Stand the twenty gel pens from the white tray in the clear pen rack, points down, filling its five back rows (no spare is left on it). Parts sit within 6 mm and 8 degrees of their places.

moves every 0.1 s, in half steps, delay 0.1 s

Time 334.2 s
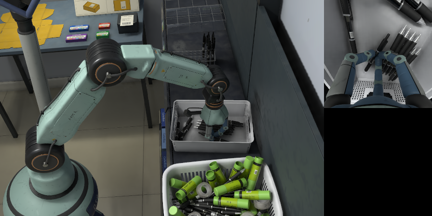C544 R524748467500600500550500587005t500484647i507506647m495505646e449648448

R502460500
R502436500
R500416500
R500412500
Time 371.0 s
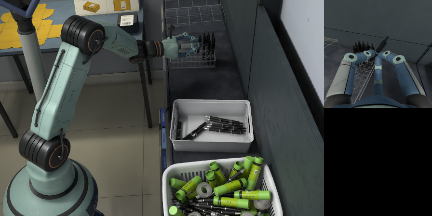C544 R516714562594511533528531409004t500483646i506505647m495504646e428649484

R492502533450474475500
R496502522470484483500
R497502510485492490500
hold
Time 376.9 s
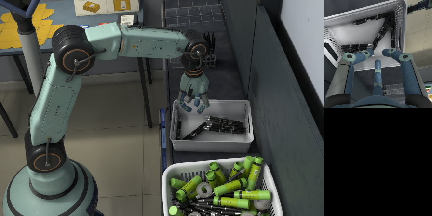C544 R509719474500600500432500573024t500480647i518510647m482510647e430635446

hold
R502506500500500498500t500488500i510506500m490506500
R502512500501500494500t500476500i521512500m480512500
R504522502501502490500t500477500m480512500
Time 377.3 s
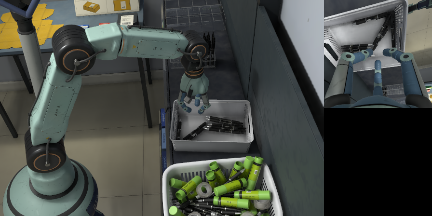C544 R509721475502600500432501573042t500469647i525514647m475514647e430634446

R506530505501504488500i514508500
R506534505501504486500
R508536505504504484500
R508538505504504484500
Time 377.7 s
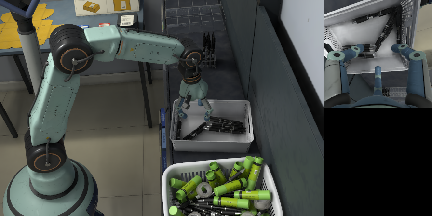C544 R511728476512599501435507575073t500455647i538522647m461522647e429634446

R508538505503504486500
R506536505503502486500
R506534503503502488500
R504532502503502490500
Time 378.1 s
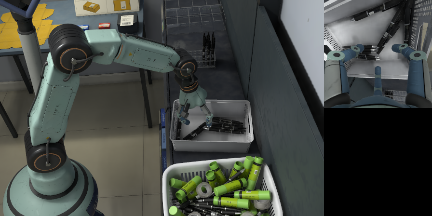C544 R513736476521598503437511577073t500455647i539522647m461522647e429634446

R502530502503502494500
R500526500
R500522500
R500518500
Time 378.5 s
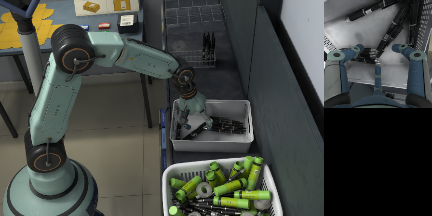C544 R513742477524597504438512578073t500455647i539522647m461522647e430635447

R500514500
R500510500
R500508500
R500506500
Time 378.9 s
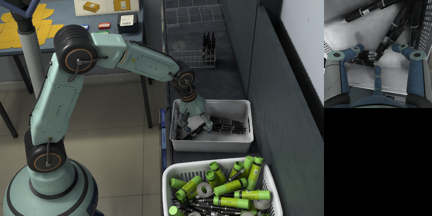C544 R513744477524597504438512578073t500455647i539522647m461522647e431635447

hold
R502502498
R502500496
R509500491
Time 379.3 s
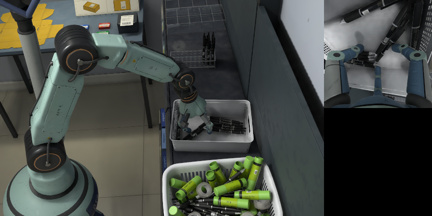C544 R514745476524597504438512578073t500455647i539522647m461522647e432636447

R514500485
R520500480
R523500476
R523502476
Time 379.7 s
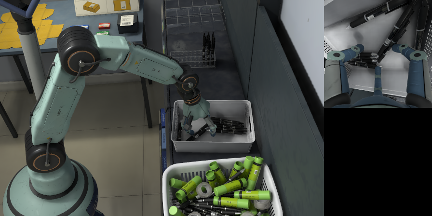C544 R517745472524597504438512578074t500455647i539523647m461522647e434637446

R520500478
R514492485
R507486493
R502484500
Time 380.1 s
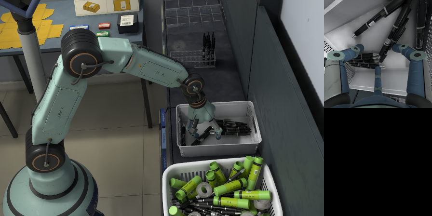C544 R520743469524597504438512578074t500455647i539523647m461522647e435637445

R500486502
R500492500
hold
hold
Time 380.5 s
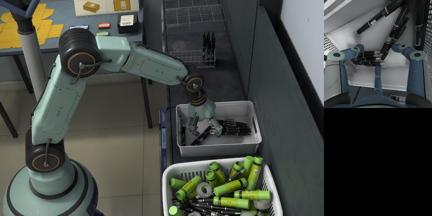C544 R521741469524597504438512578074t500455647i539523647m461522647e434637445

hold
R498496502t500512500i490494500m511494500
R500488500
R500472500t500512500i489494500m511494500
R500458500500502502500t500513500i489494500m511493500
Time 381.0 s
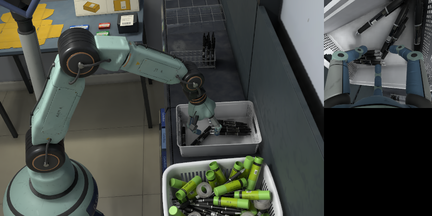C544 R520738469524597504438512578052t500466647i530518647m470517647e433636445

R494442497499506508500t500512500i489494500m510494500
R488434497498512516500t500503499i496498499m504497499
R482436496498518522500t500506498i491495497m509495497
R479446494499520526500t500502499i498499499m503499499
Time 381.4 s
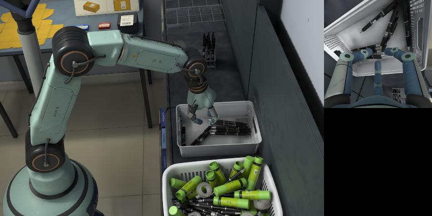C544 R518725468514599502444506583033t500475646i521513646m479512646e430635444

R483464494499516524500t500506499i494496498m506497498
R486480497498512520500t500507498i493496497m507496497
R492490499t500499500i500500501m500500501
R496496500500502504500t500501500i498499500m503498500
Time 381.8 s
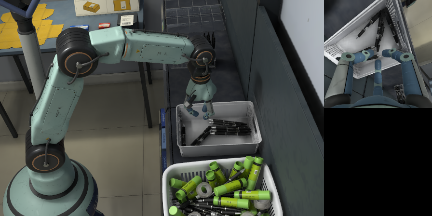C544 R514719468500600500451500587018t500482645i515509644m486508644e433636444

R500500500t500496502i504502503m495503503
hold
Rt500492501i508505501m491505501
R504506502498502498500t500481500i517510500m482510500
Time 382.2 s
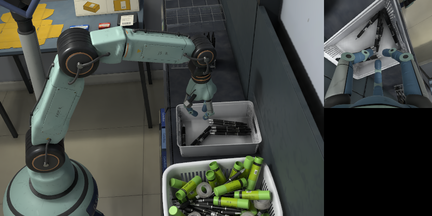C544 R514719468500600500452500587028t500477646i519511646m481511647e433636445

R507512507496506496500t500478500i520511500m480511500
R515520512497512492500t500483500i516509500m484509500
R521526514495516489500
R524530517495516487500
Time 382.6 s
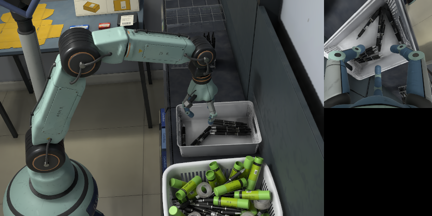C544 R517723470505600497459505591071t500456646i538522646m462522647e435637446

R526532519497518488500
R526532519497518486500
R526532519498518486500
R524534519499516486500
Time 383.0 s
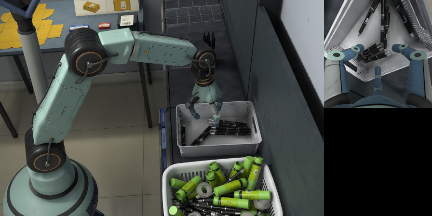C544 R523730473514599493472510596073t500455647i539522646m461522647e438640449

R524534519499516486500
R522532516501514488500
R517532514501512490500
R511530507
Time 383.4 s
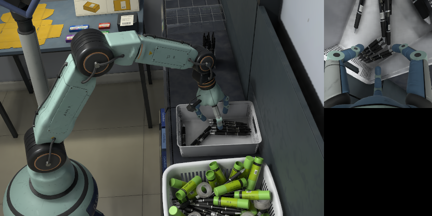C544 R528738477521597491484512598073t500455647i539522646m461522647e441642452

R504528502500502496500
R500524500
R500518500
R500514500
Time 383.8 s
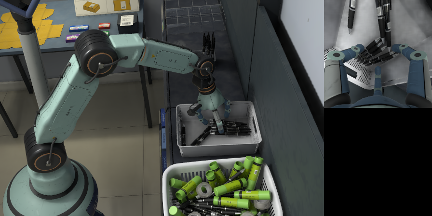C544 R529743477523597491485512598073t500455647i539522646m461522647e443644453

R500510500
R500508500
R500506500
R502502498
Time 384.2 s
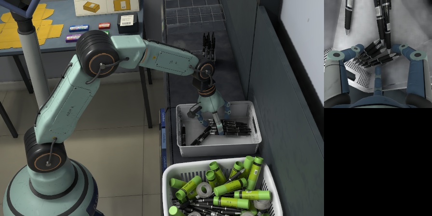C544 R529745477523597491485512598073t500455647i539522646m461522647e443644453

R504500496
R511500491
R518500484
R524500478
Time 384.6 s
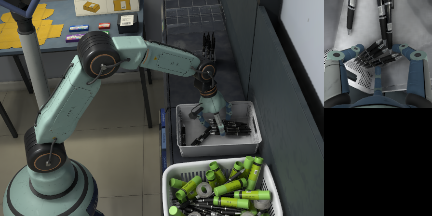C544 R531745475523597491485512598074t500455647i539522646m461522647e445645453

R529500477
R529500477
R529502477
R529500477
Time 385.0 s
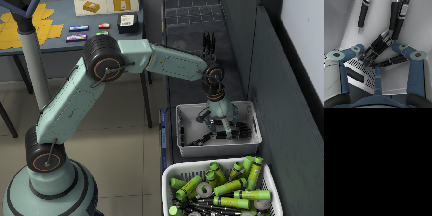C544 R537745470523597491485512598074t500455647i539523646m461522647e448648451

R526498479
R518494484
R511488491
R504484496
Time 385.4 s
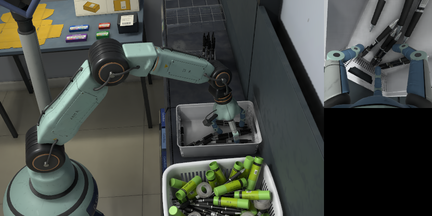C544 R541744467523597491485512598074t500455647i539523646m461522647e450649450

R500484500
R498490502
hold
R500500500
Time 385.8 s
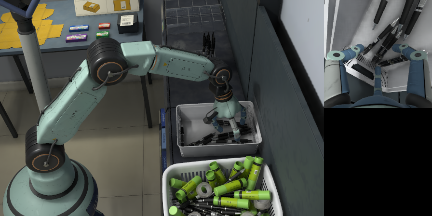C544 R541741467523597491485512598074t500455647i539523646m461522647e450648450

hold
Rt500506500i495497500m505497500
R500494500t500512500i490494500m510494500
R500486500t500512500i490494500m510494500
R500468500500502500500t500512500i490494500m510494500
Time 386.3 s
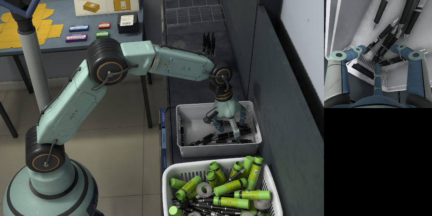C544 R541740467523597491485512598056t500465647i532518646m468518647e449648449

R494450501502502502500t500512500i490494500m511494500
R476436503503504508500t500510500i490494500m510494500
R455432505506508515500t500505500i496498500m505497500
R437442509510512523500t500503500i496498500m504498500
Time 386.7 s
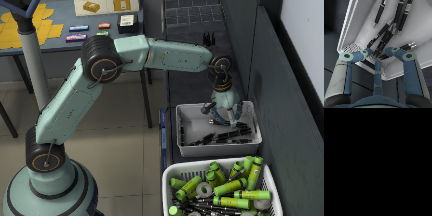C544 R536727467517598493488509599032t500477647i522512647m479512647e445644448

R426452512511512527500t500503499i497498499m504498499
R438468512510510523500t500506498i493496497m508496497
R457482509506506517500t500502499i498499499m502499499
R479494504t500498501i500500501m499501501
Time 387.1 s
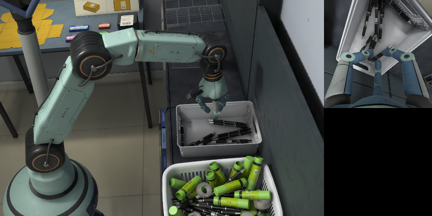C544 R523720470502600499494501600022t500481645i517510645m484509645e440640447

R494498501
Rt500498501
hold
Rt500494500i505503500m494503500
Rt500484500i514508500m486508500
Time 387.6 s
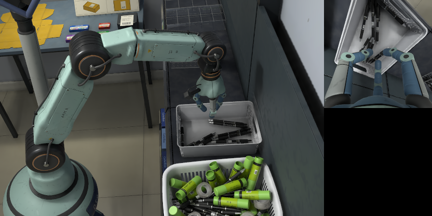C544 R522719470500600500494500600029t500477647i520511647m481511647e440640447

Rt500477500i525514500m480511500
Rt500470501i531518500m473515501
Rt500462501i529517501m468518502
Rt500465500i527516500m469518500
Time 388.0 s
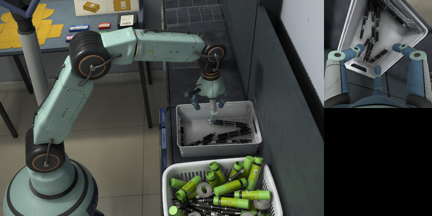C544 R522719470500600500494500600095t500444648i550529648m454527649e440640447

hold
Rm488507498
Rt500495499i507504499m493504498
R500502500t500501500i500500499m501500499
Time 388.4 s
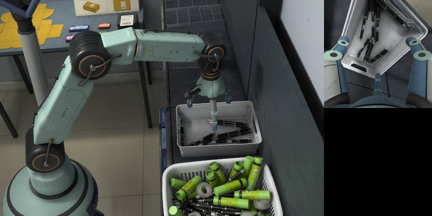C544 R522719470500600500494500600142t500420647i568539647m431539647e440640447

R502512498504502500500t500508499i497498499
R507526495508504501500i497498500
R513548491514504501500t500505499i497498499m503498499
R519570488520506502500i499500500m501499500
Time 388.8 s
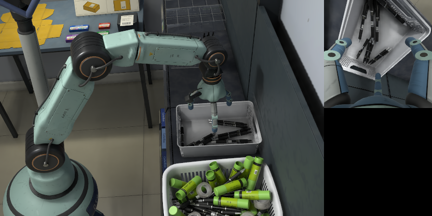C544 R523725470500600505496495600132t500428646i565538647m435538647e442642446

R519578488520508502500t500501501i495497501m504497501
R515576490516508500500t500499500i498499500m502499500
R507560493t500501501i496498501m504498501
R502544496504502498500t500500499i500500499m500500499
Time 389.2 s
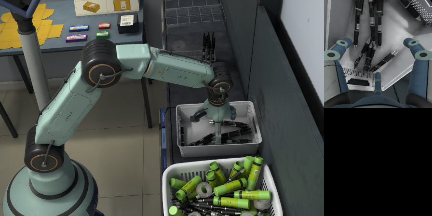C544 R527741468500599517501483599127t500428647i561536647m438536647e448646443

R500526504t500503501i497498501m503498501
R499514510t500500499i502501499m499500499
R496504516
R494500519i502501499m498501499
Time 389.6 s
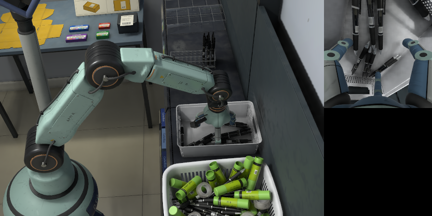C544 R526745470500598518502482598126t500429646i561535647m439535647e449647444

R496492516t500499500
R499486510
R500486504
R500488500
